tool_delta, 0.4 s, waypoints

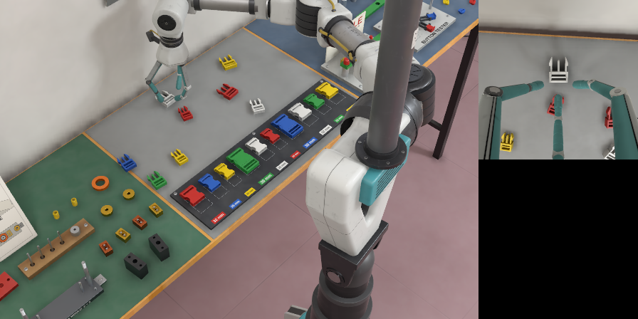R -199 1317 1372, -5 100 4, 95 3 32, 42, tips 0 -38 200, 33 19 200, -5 3 199. Camera 1362, -1 76 65, 100 1 0

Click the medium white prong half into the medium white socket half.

R513494509500501500499t500500500i500499500m500500500
